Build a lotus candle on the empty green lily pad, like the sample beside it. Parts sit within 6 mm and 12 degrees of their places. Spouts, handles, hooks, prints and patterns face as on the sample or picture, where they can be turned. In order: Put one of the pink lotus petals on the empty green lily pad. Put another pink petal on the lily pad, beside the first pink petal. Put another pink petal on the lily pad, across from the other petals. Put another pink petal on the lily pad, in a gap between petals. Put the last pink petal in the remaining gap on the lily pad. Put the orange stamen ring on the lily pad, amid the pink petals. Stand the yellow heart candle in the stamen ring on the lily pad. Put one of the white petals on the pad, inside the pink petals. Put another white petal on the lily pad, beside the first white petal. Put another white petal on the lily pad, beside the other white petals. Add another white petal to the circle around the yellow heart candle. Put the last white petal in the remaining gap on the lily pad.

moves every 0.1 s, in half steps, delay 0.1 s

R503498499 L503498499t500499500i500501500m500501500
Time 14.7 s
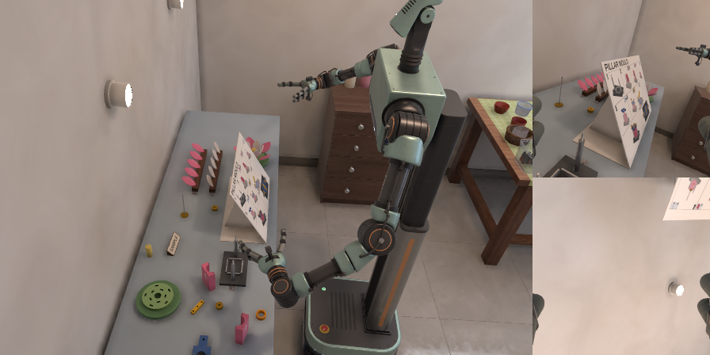C540 R540761726411507454546498411126t500425646i512574647m488574647e637710707 L514780503471507595593481530126t500575645i512426647m488426647e597739473

L503500499497502501500t500491500i500509500m500509500
L502504501490504501500t500488500i500512500m500512500
L499508504477508502500t500489500i500511500m500511500
L500514507465512506500t500492500i500511500m500511500
L501518510455516506500t500493500i500511500m500511500
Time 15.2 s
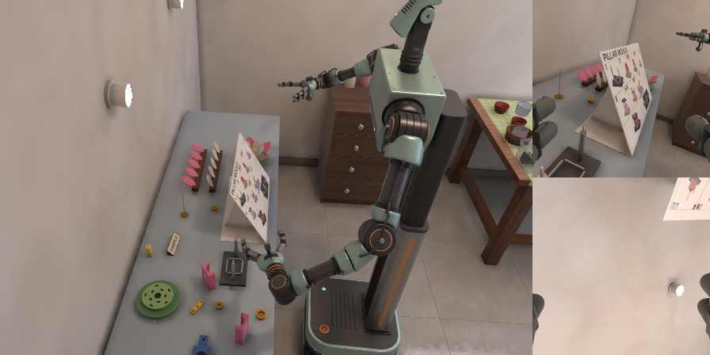C540 R540761726411507454546498411126t500425646i512574647m488574647e637710707 L514782504475518595595485528107t500563646i512439647m488439647e597739472

L502520516450518508500t500494500i500511500m500511500
L502520516447520508500t500494500i500511500m500511500
L503520517447520508500t500494500i500511500m500511500
L505518518446520510500t500493500i500511500m500511500
L508518520446520510500t500492500i500511500m500511500
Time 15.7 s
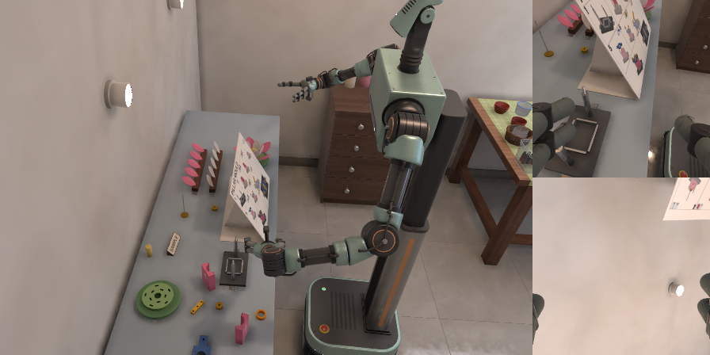C540 R540761726411507454546498411126t500425646i512574647m488574647e637710707 L514789508488559580599503513081t500553646i512455647m488455647e599738470

L510518521446522510500t500491500i500510500m500510500
L512518522447522511500t500491500i500505500m500505500
L511514519454518513500t500491500i500504500m500504500
L512512518459514511500t500491500
L512508510471510507500t500498499i500504499m500504499
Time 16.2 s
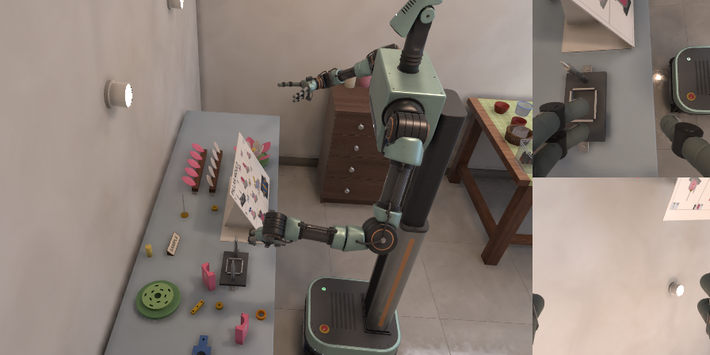C540 R540761726411507454546498411126t500425646i512574647m488574647e637710707 L516794513491586550599514492060t500542646i512465647m488465647e601744479

R502496497 L508504505481508504500t500491498i500509498m500509498
L504500501489504502500t500497499i500502499m500502499
Lt500490498i500505499m500505499
Lt500501501i500495501m500495501
hold
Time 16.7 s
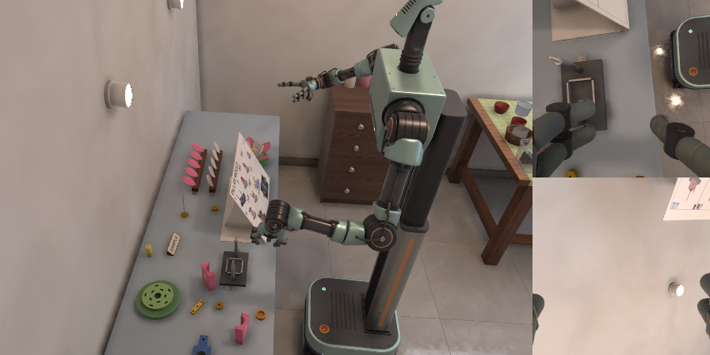C540 R540761726411507454546498411126t500425646i512574647m488574647e637710707 L518795514490593535597516484045t500533645i512471646m488471646e603747485

hold
hold
hold
L504498498
hold
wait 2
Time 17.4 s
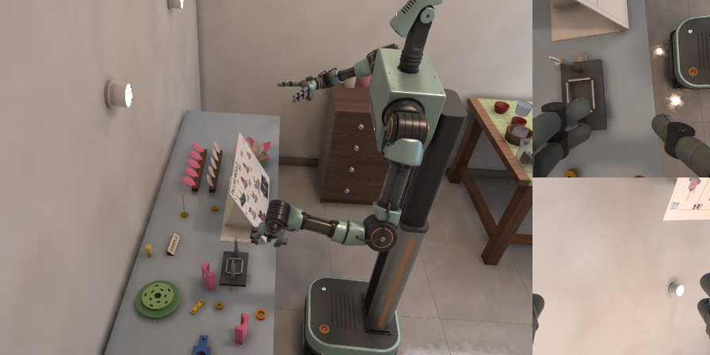C540 R540761726411507454546498411126t500425646i512574647m488574647e637710707 L518795514490593535597516484051t500535646i512467647m488467647e603747485

B501501497
B503504491
B506509482
L501500496 B510513472
B514517462
B516520454
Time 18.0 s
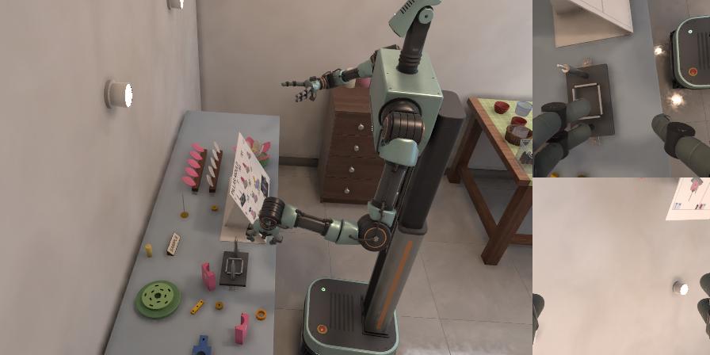C540 R545761728409507459541498409126t500425646i512574647m488574647e641710703 L513795518492593536596516479051t500535646i512467647m488467647e595747483

B519524446
B522527439
B524529434
B526530429
B528532425
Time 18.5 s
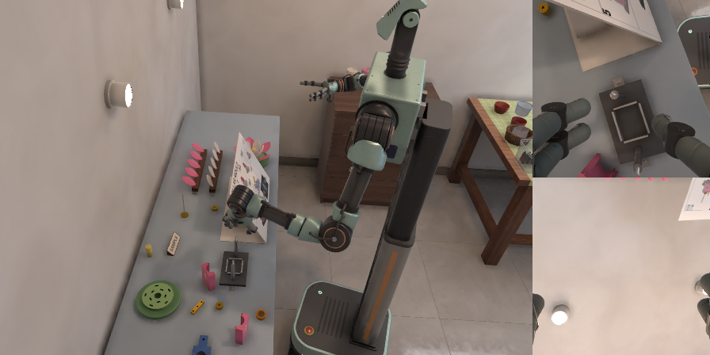C540 R564761731403507476524498403126t500425646i512574647m488574647e656710688 L494795530499593537591516462051t500535646i512467647m488467647e565747482

B529534420
B529534419
B530535417
B530535419
B529534420
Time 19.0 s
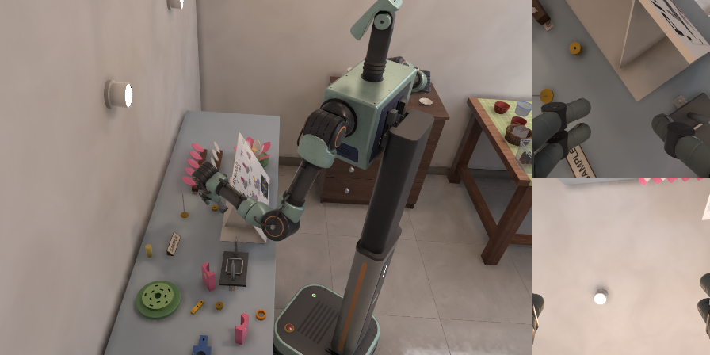C540 R597761729401507508492498400126t500425646i512574647m488574647e670710662 L467795561510593535574516435051t500535646i512467647m488467647e523747492

B529533422
B527532426
B526530429
B522527437
B520525442
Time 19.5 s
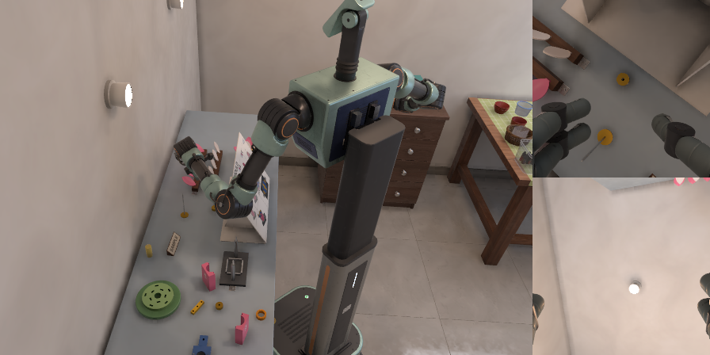C540 R622761720406507533466498406126t500425646i512574647m488574647e675710634 L453795592519593531555516418051t500535646i512467647m488467647e486747512

B518522450
B515518458
L501498498 B512515467
B508511476
B505506485
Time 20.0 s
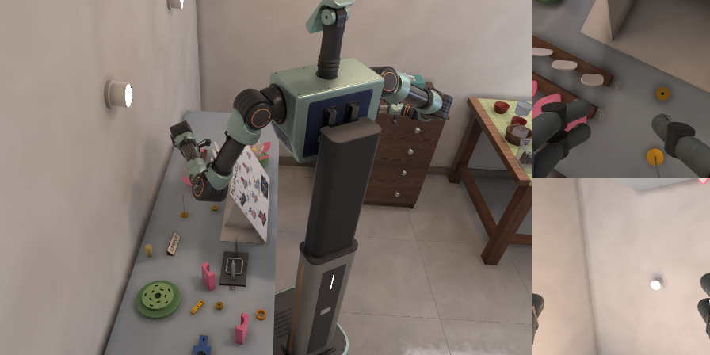C540 R639761710414507551449498414126t500425646i512574647m488574647e675710616 L448795616525593527538516409051t500535646i512467647m488467647e467747530

hold
hold
hold
hold
hold
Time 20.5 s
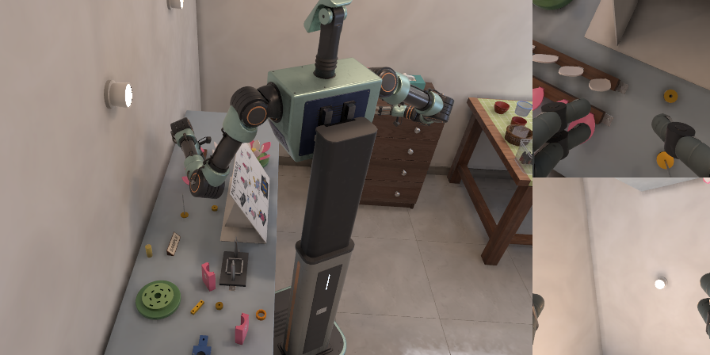C540 R642761707416507554446498416126t500425646i512574647m488574647e675710613 L448795620526593526535516408051t500535646i512467647m488467647e465747532

hold
hold
hold
hold
L495506504498502506500
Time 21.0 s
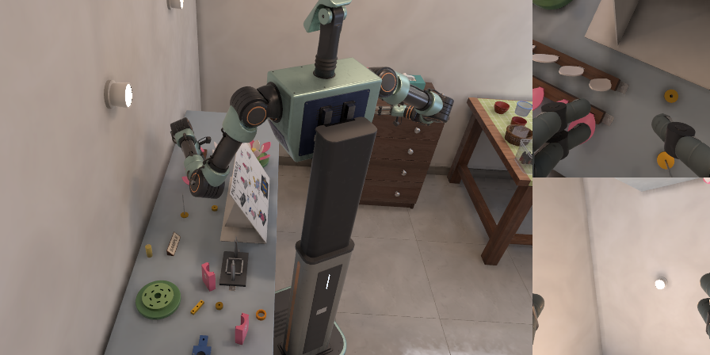C540 R642761708416507554446498416126t500425646i512574647m488574647e675710613 L448795621526593526535516408051t500535646i512467647m488467647e465747533

L487516513496504517500
L479530529490508529500
L474544540485512541500
L473548549482516550500
L473550552480520556500
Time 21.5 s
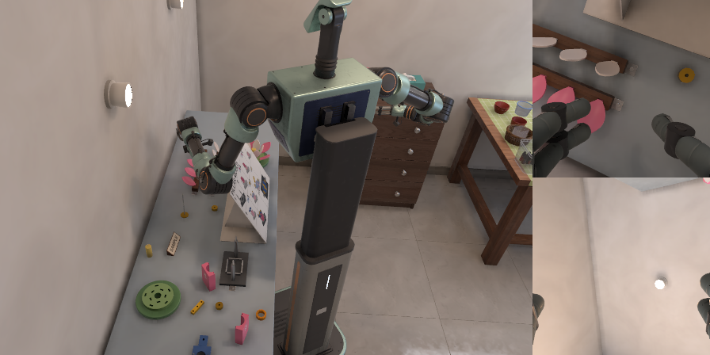C540 R642761707416507554446498416126t500425646i512574647m488574647e675710613 L443802626509598519526516405051t500535646i512467647m488467647e473751544

L478548552480522556500
L480546549478522555500
L484542542482520550500
L490538534485518541500
L491542521490512527500
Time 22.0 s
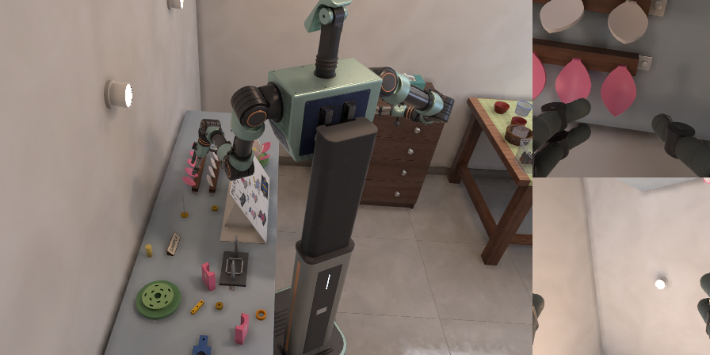C540 R642761708416507554446498416126t500425646i512574647m488574647e675710613 L437814639467594504504506400051t500535646i512467647m488467647e490750565

L492546509496506514500
L494540501
L496526499
L495514497
L498506496
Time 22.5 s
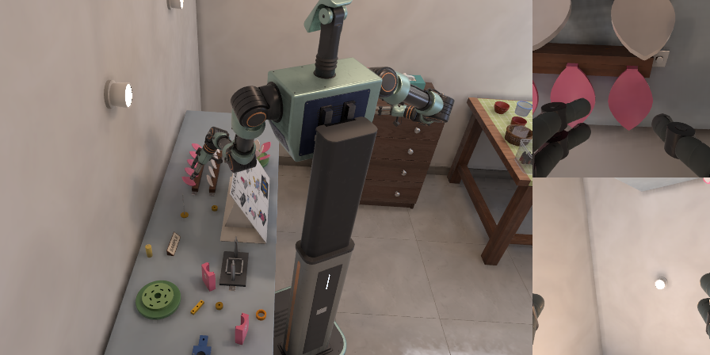C540 R642761708416507554446498416126t500425646i512574647m488574647e675710613 L435825643452588502496500400051t500535646i512467647m488467647e491748572

hold
hold
L494500494
L489500488
L488498485
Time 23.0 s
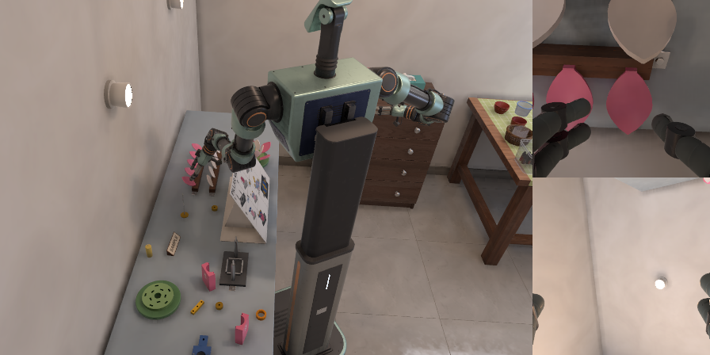C540 R642761708416507554446498416126t500425646i512574647m488574647e675710613 L434826642452588502496500400051t500535646i512467647m488467647e491748572

L488500485502500501500
L490508489
L492516495
L494518498
L494520498
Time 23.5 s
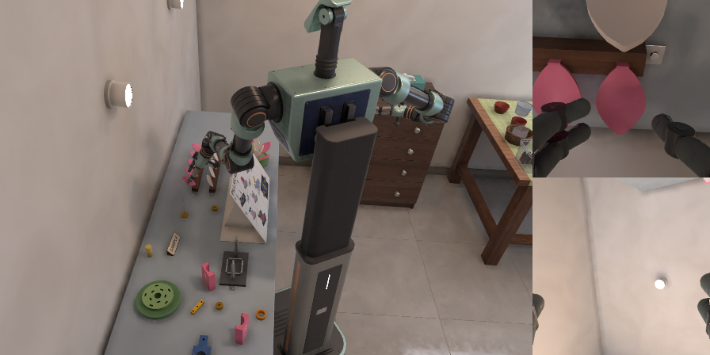C540 R642761707416507554446498416126t500425646i512574647m488574647e675710613 L431829640451587502496501400051t500535646i512467647m488467647e489748571

L492518497
L492518497
L492516497
L494514498
L494510498
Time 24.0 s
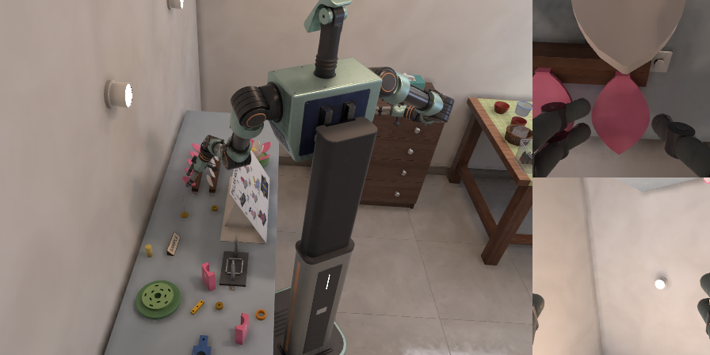C540 R642761708416507554446498416126t500425646i512574647m488574647e675710613 L430834641451587502496501400051t500535646i512467647m488467647e486746574

L497508498
hold
hold
Lt500496500i500504500m500503500
Lt500497499i500502500m500502500
Lt500495499i500504500m500503500
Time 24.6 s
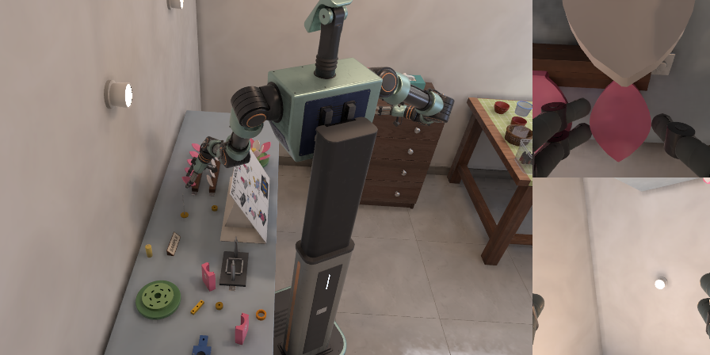C540 R642761707416507554446498416126t500425646i512574647m488574647e675710613 L429835640451587503496501400050t500534646i512467647m488468646e485745575

Lt500495499m500503500
Li500504499m500504499
L499492497
L498484496
L497480498m500504500
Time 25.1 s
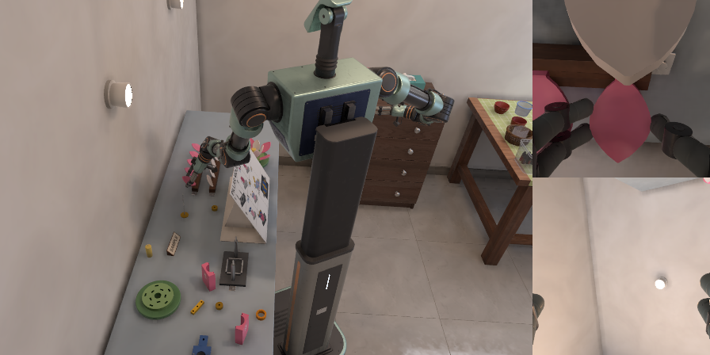C540 R642761708416507554446498416126t500425646i512574647m488574647e675710613 L429835641451587502496501400046t500532645i512469646m488469646e485745575

L497478498t500495499
L507474486499492497500
L520472465499482494500
L536468438499470490500
L546466415502460487500
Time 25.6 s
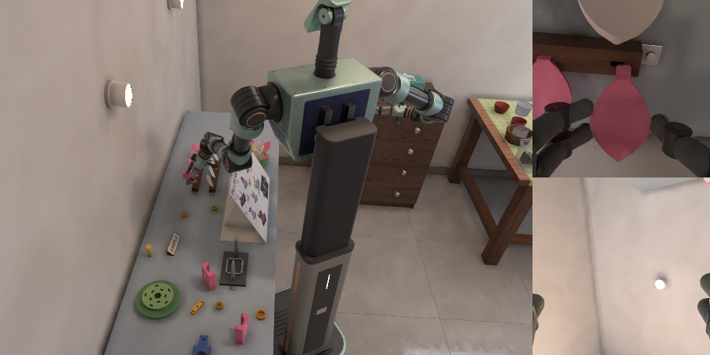C540 R642761708416507554446498416126t500425646i512574647m488574647e675710613 L431829637453588499502500400046t500532645i512469646m488470647e488748570

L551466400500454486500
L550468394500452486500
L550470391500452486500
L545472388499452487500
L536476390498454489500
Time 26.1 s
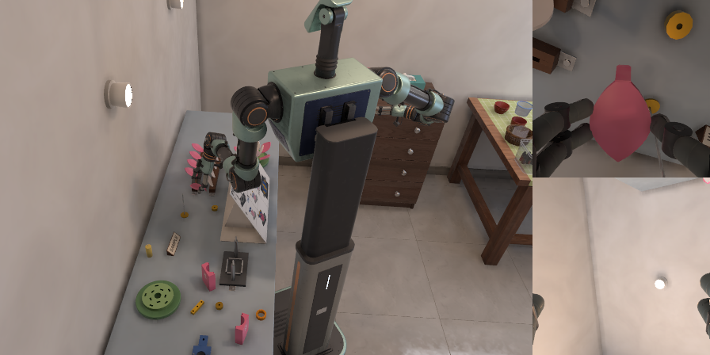C540 R642761707416507554446498416126t500425646i512574647m488574647e675710613 L443821615467593485538499407046t500532645i512469646m488470647e496754550

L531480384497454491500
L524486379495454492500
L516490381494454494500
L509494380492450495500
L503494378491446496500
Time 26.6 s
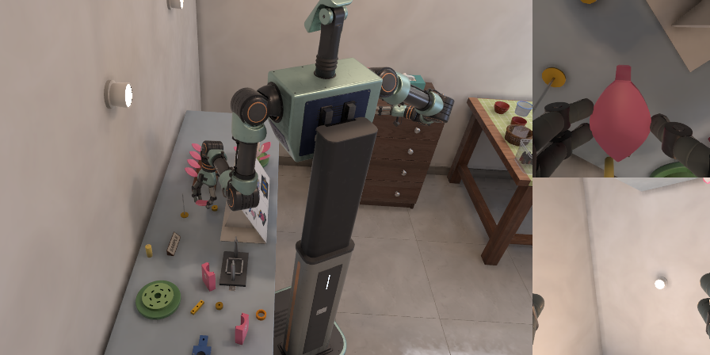C540 R642761707416507554446498416126t500425646i512574647m488574647e675710613 L453816584484595473572493431046t500532645i512469646m488470647e494754525

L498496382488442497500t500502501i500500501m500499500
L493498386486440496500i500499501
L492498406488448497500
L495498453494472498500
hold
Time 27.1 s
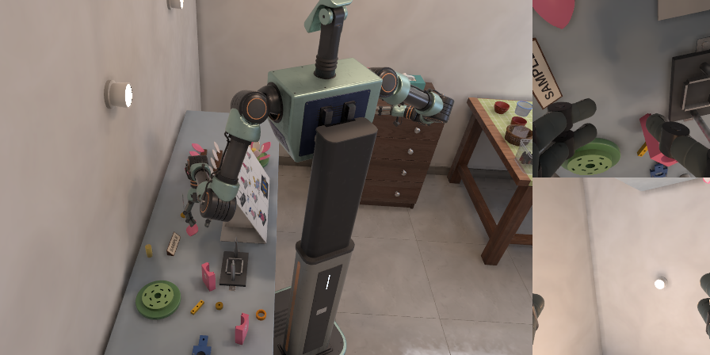C540 R642761707416507554446498416126t500425646i512574647m488574647e674710613 L453814553504592460596486476041t500530645i512471646m488472646e475742502

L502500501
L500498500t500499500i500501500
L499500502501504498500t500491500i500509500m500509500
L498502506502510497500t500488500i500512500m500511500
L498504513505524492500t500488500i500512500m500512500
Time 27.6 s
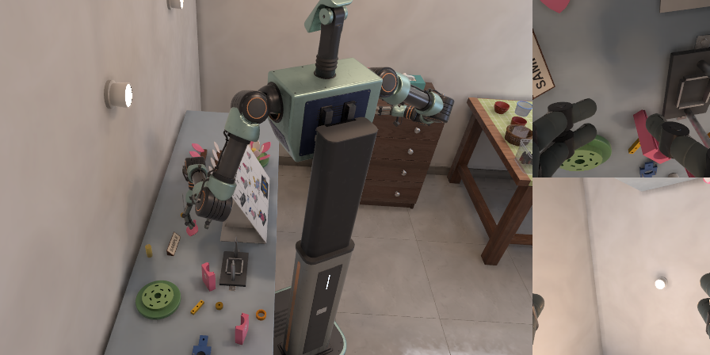C540 R642761708416507554446498416126t500425646i512574647m488574647e674710613 L453814550507591459597485483038t500528646i512473647m488473646e474741501

L497506522508536488500t500497499i500502499m500502499
L496508531508546484500t500490497i500508498m500508498
L496510538508554481500t500498500i500501500m500501500
L497512541509556479500t500491497i500508498m500507498
L498512544507556478500t500501501i500501501m500501501
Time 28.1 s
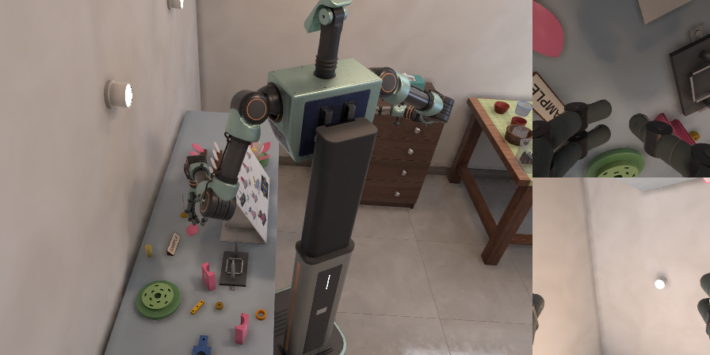C540 R642761707416507554446498416126t500425646i512574647m488574647e674710613 L452816557505593463583475450012t500514644i512485646m488485645e477745506

L498512544505554477500t500496499i500503499m500503499
L497512546504556476500t500490496i500507497m500507497
L496514550503556478500t500500501i500501500m500500501
L497516555500556478500t500497499i500504499m500503500
L490520563496556481500t500508504i500495503m500496503
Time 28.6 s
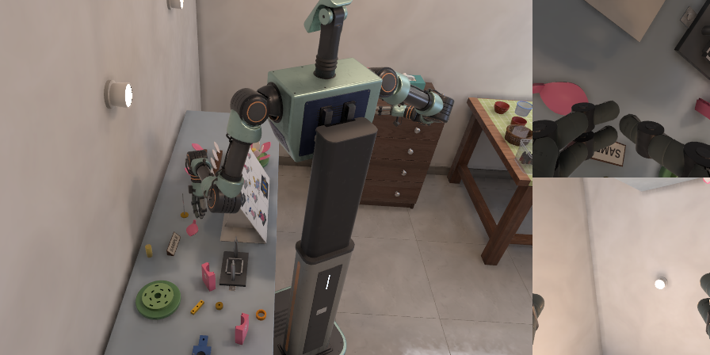C540 R642761707416507554446498416126t500425646i512574647m488574647e675710613 L452820570506593464541465416000t500507642i512491644m488490644e481751520

L481524573493556486500i500496502
L470526568490550493500t500506502
L460526550489540498500
L464530529493524500500
L478534512496512502500
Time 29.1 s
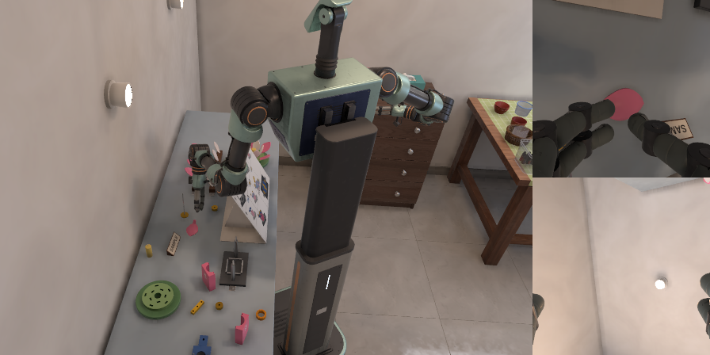C540 R642761708416507554446498416126t500425646i512574647m488574647e675710613 L447826586499590456498456410011t500514645i512487646m488487647e483753545

L490532501
L497526498
L499518497
L499510497
hold
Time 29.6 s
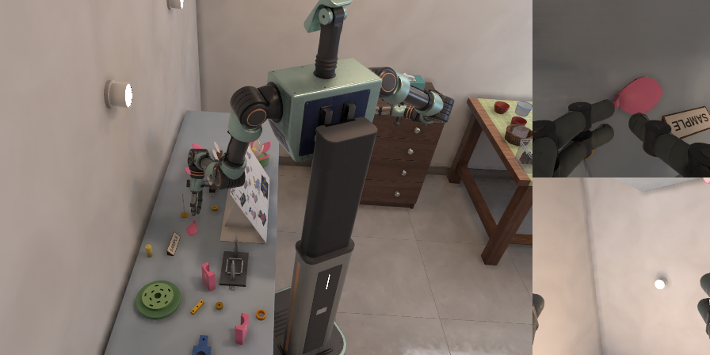C540 R642761707416507554446498416126t500425646i512574647m488574647e675710613 L443834589495588453491453412012t500515645i512486647m488486647e482752552

L498500499
hold
L499500497
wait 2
L500512493501502498500
L500524486
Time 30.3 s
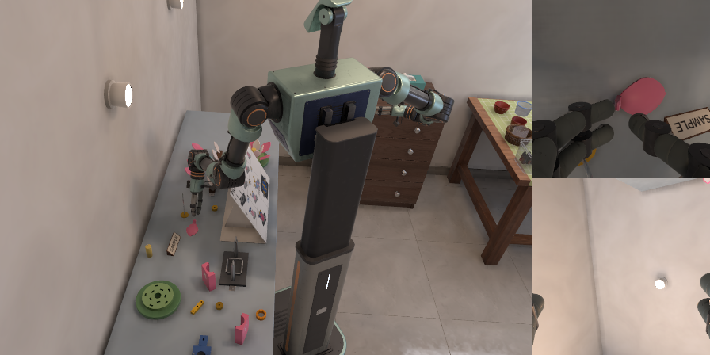C540 R642761707416507554446498416126t500425646i512574647m488574647e675710613 L443835589495588454491453412012t500515645i512486647m488487647e482752552

L499526483
L498524484
L498518489
L498514492
L500510493
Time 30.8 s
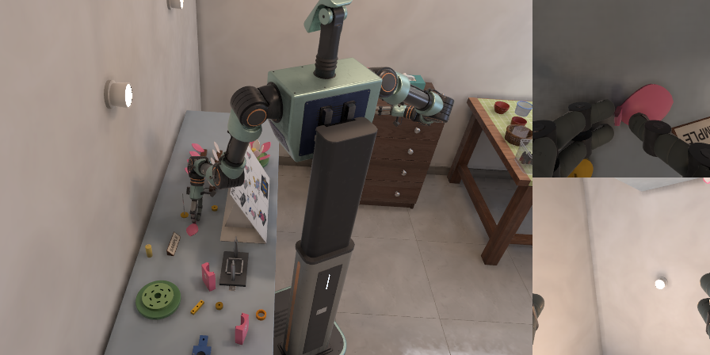C540 R642761707416507554446498416126t500425646i512574647m488574647e675710613 L442842586495589454490453412012t500515645i512486647m488486647e481752552

L499506494
L499504494
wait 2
Lt500495500i500505500m500505500
hold
Li500505500m500505500
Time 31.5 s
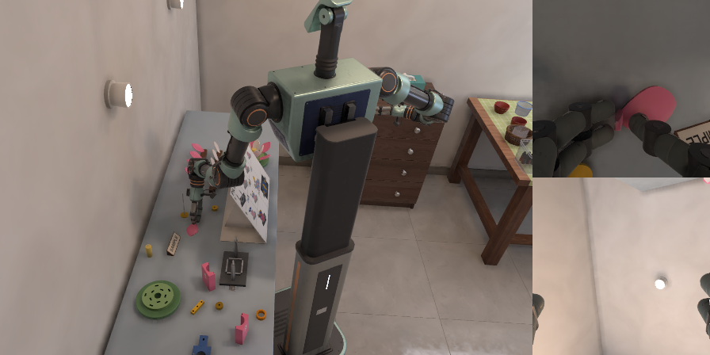C540 R642761708416507554446498416126t500425646i512574647m488574647e675710613 L442843585495589454490454412010t500514645i512487647m488487647e481752552

L499500497t500495500i500505500m500505500
Lt500495500i500505500m500505500
Lt500499500i500502500m500502500
Lt500497498i500502498m500503498
Lt500494497i500504498m500505497
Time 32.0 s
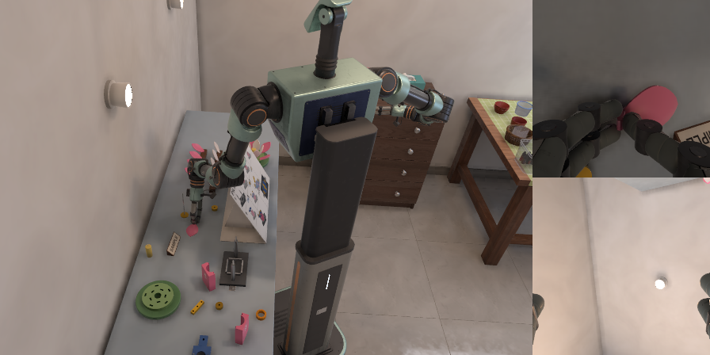C540 R642761707416507554446498416126t500425646i512574647m488574647e675710613 L442843585495589454490454412000t500509646i512493647m488493648e481752552

Lt500492496i500506497m500506497
hold
Lt500492497m500507498
Lm500507497
L499496497t500493497
